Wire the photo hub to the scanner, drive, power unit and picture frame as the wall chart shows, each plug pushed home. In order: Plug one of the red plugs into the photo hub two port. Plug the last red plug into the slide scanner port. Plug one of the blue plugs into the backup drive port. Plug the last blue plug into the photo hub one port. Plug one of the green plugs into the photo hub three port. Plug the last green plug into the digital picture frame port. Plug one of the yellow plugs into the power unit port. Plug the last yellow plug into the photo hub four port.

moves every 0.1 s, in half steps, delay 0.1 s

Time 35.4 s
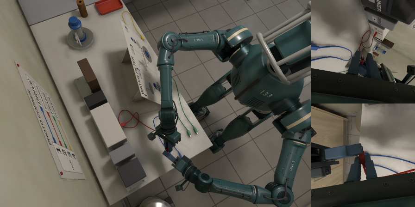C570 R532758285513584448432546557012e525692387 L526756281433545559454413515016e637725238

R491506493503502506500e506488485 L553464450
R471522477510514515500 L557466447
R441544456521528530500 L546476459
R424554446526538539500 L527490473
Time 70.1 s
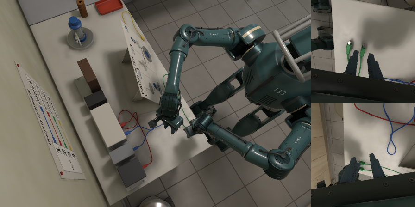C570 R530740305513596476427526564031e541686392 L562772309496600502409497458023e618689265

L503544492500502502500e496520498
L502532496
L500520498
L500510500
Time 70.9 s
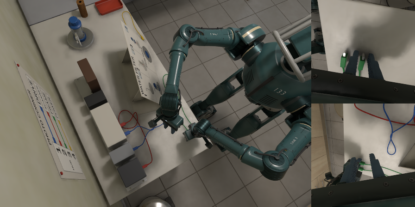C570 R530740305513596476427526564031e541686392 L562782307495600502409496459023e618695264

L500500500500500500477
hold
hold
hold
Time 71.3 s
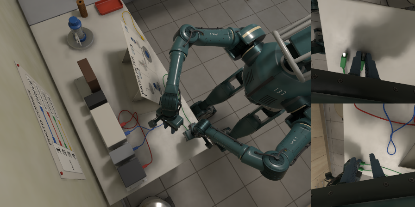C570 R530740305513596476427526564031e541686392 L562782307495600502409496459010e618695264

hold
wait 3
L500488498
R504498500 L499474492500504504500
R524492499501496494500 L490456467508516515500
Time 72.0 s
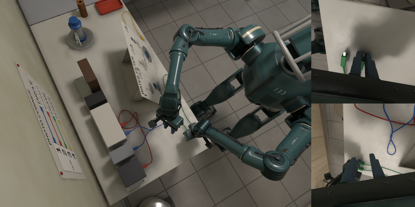C570 R530740305513596476427526564031e541686392 L562780307495600502409496460010e618694264

R546482495503490488500 L483440439517530528500
R563472487502486482500 L490430425521540542500e609492411
R572462478502484478500 L500426426520544550500
R577456471502484478500e516486462 L511422436516544555500
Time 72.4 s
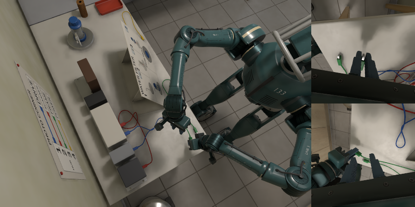C570 R541735303525594478426533558031e542686390 L560767294472594517405476481010e633692250

R579452465502486478500e519488454 L524418445514542557500
R578448459502486478500e522494447 L535412456511540559500
R578450455500486478500 L545408467507536560500
R577458451498488482500 L552408480502530556500
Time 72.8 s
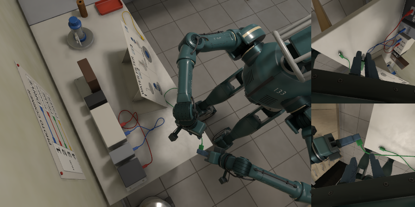C570 R558724295543589483426545550031e546684380 L566748282443573538422437505010e664698237

R573472452498490484500 L553416490501524548500
R556494464499492488500 L536446498502516532500
R534514480 L516476500502508514500
R513514492500500498500 L504492502500502504500
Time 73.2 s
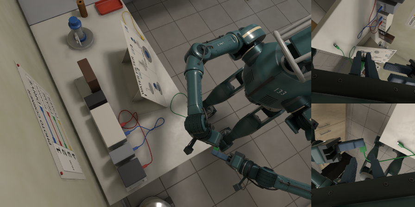C570 R573720286552584486428553545031e551684369 L576733280430553548446417514010e686704236

hold
hold
R500500500
hold
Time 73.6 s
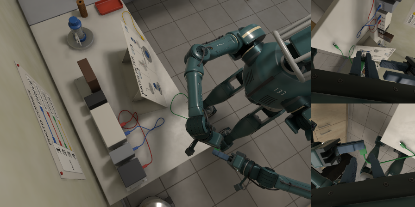C570 R574721286553584486428553545031e552685368 L576732280430553548447416514010e688704236

B501498500
B503495500
B507491500
B510486500
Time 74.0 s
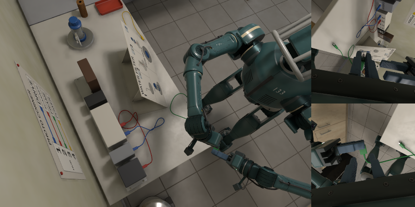C570 R572721286553584486428553545031e551685369 L575732281430553548447416514010e687704236

B512482500
L498500502 B515478500
B518475500
B520472500
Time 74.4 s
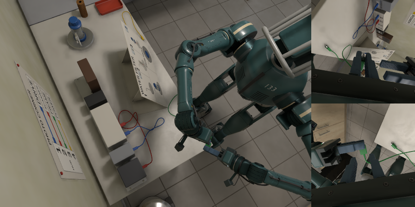C570 R563721290553584486428553545031e542685372 L565732285430553548447416514010e678704240

B521470500
B522467501
B524465501
B525464500
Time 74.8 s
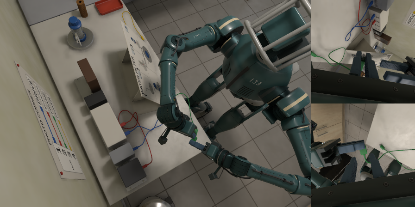C570 R547721297553584486428553545031e527685378 L549732291430553548447416514010e663704246

B526463500
B526463500
B526463500
B525464500
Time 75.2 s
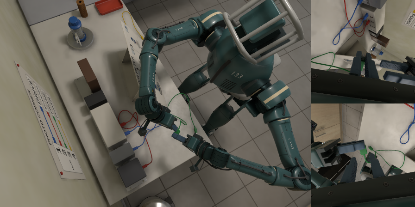C570 R528721304553584486428553545031e508685385 L531732298430553548447416514010e644704253

B524465501
B523467501
B522468500
B520471500
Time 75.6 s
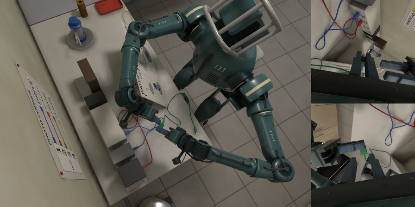C570 R511721311553584486428553545031e491685392 L514732305430553548447416514010e627704260

B518474500
B516478500
B513481500
B510485500
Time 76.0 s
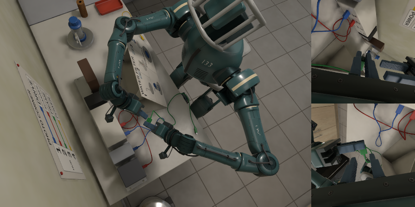C570 R498721316553584486428553545031e478685397 L501732310430553548447416514010e614704266

B508489500
B505493500
hold
hold
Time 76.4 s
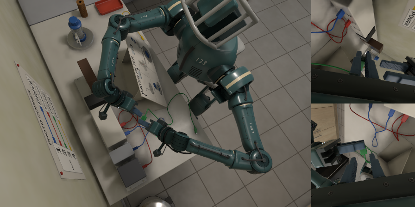C570 R494721318553584486428553545031e472685400 L496732312430553548447416514010e608704268

hold
hold
hold
hold
hold
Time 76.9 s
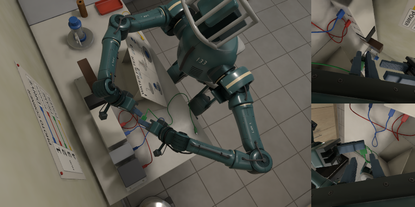C570 R494721318553584486428553545031e472685400 L496732312430553548447416514010e608704268

R508512499
R518526498
R526540497502500500500
R530546497
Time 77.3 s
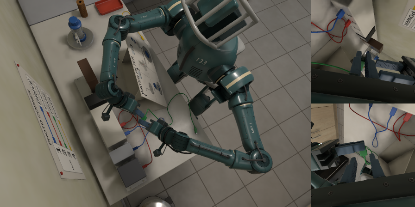C570 R497725317553584486428553545031e471686400 L496732312430553548447416514010e608704268

R528540497
R520528498
R510518497
R504510498
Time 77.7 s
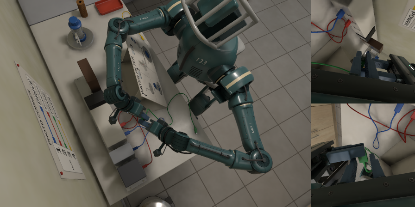C570 R502733317553584487428553545031e470690400 L496732312430553548447416514010e608704268

R502504500
hold
R500500500
R500500500500500500469
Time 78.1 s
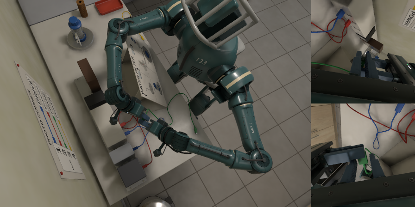C570 R502733317553584487428553545031e470691399 L496732312430553548447416514010e608704268

hold
hold
hold
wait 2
L500500500500500500510
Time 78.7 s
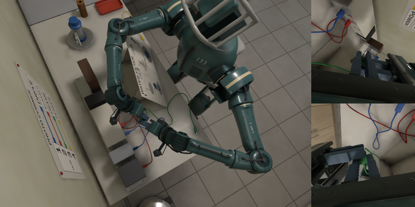C570 R502734317553584487428553545020e470691399 L496732312430553548447416514010e608704268

L500500500500500500509
hold
hold
L506496495
L517488488
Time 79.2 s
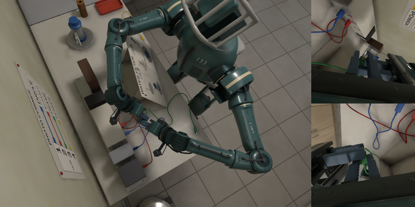C570 R502734317553584487428553545020e470691399 L496732312430553548447416514019e608704268

R499500494504500502500 L536474478
R496504486508504503500 L556458464
R480522486523514508500 L554460464
R453552491542530515500 L534474480
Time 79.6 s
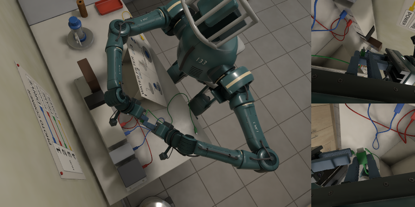C570 R502734315552585489428551548020e472691397 L504727307430553548447416514019e617704270

R433576511549538521500 L513490492
R426584542543536523500 L500500500
R426582562533530527500e482504520 L496502504
R433578570521524528500e470492540 L494502505
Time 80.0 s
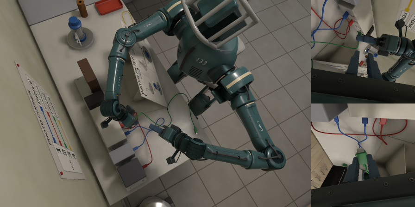C570 R489748318539592506439521576020e477693390 L509723304430553548447416514019e621705271

R445574564509518531500 L496504502
R457572551498514536500 L496504502
R473564527490510535500 L496502502
R488548503485504530500
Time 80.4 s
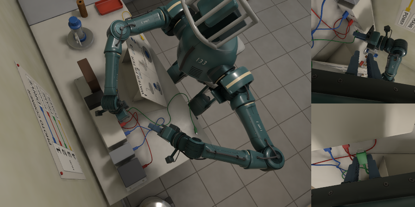C570 R477766332517598510449500586020e470691400 L508724305430553548447416514019e620705271

R497530492486502522500 L500500500
R500516496491500513500
R498508502
hold
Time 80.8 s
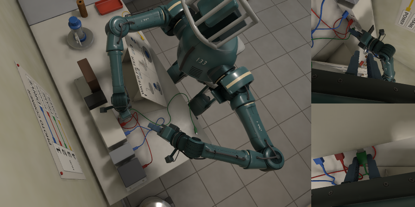C570 R475773332500600500451500587020e469689402 L507724305430553548447416514019e620705271

hold
hold
R498498500
R494498499
R490500497500502500500
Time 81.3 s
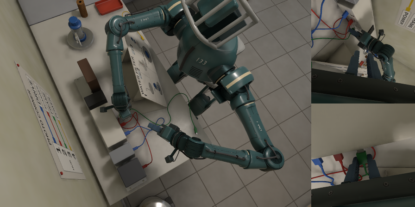C570 R475773333500600500450500587020e469689402 L507724305430553548447416514019e620705271

R489500495
R491500495
R491500495
R491500495
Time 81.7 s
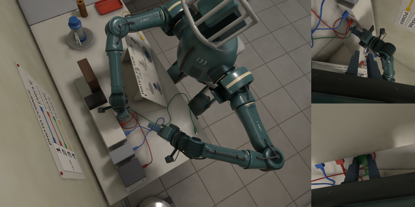C570 R472773332500600500451500587020e469690402 L507724305430553548447416514019e620705271

R489500493
R489500493
R485500492
R483500492
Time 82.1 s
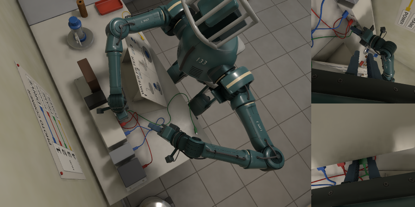C570 R471773331501600501451500587020e469691401 L508724306430553548447416514019e620705271

R481500490
hold
R492500497
R496500500
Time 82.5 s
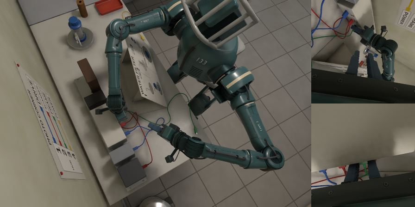C570 R470773330501600501451499587020e470692400 L508724306430553548447416514019e620705271

R500500502
R502500502
hold
hold
R502498502500500500510
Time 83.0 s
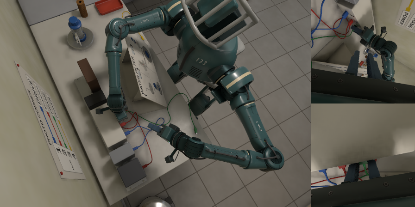C570 R470774330500600500451500587020e469691401 L507724305430553548447416514019e620705271

R502498502500500500509
hold
hold
hold
R498496500
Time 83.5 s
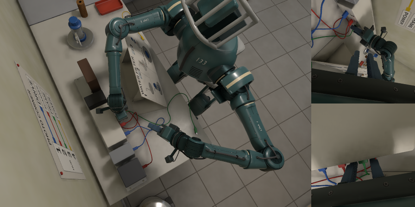C570 R471773330500600500451500587029e469691401 L507724305430553548447416514019e620705271

R498484498
R496468498 L502502500
R500452504502500496500 L506506497500500496500
R510440515506500483500 L512510497499498492500
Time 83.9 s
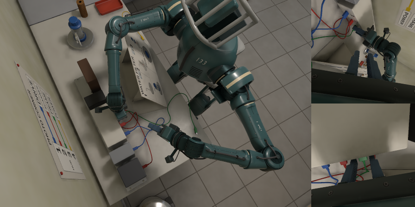C570 R470768330500600500451500587029e469689402 L508725305430553548447417514019e620705271

R510430517508500479503e498480514 L519514494499496488504
R496424502502500486500e503476510 L527520493496496484500
R485414488495498494500e508470503 L535528490496494480500
R479402478490496497500e511468505 L547538485495492474500
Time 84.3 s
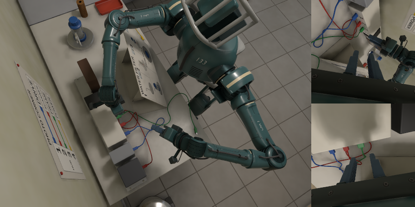C570 R470752332511599502451503587032e469685405 L513728304434561545438423514023e622704271

R481390470482494500500e513464505 L560546481492488467500
R484388466476490503500e513462509 L576556477489484457500
R490388463472488501500 L588564474487482453500
R493392458468486500500 L597570471484480449500
